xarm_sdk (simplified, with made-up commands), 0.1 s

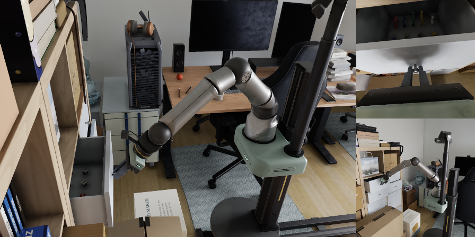R 721 297 994, 68 1 -73, 0 -100 -1, 15. Base. Camera 681 1148 1770, -17 -83 -54, -98 17 4
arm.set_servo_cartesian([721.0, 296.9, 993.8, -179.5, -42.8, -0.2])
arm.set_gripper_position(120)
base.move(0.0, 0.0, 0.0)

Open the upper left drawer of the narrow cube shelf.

arm.set_servo_cartesian([675.7, 296.4, 992.9, -179.7, -42.0, 0.0])
arm.set_gripper_position(0)
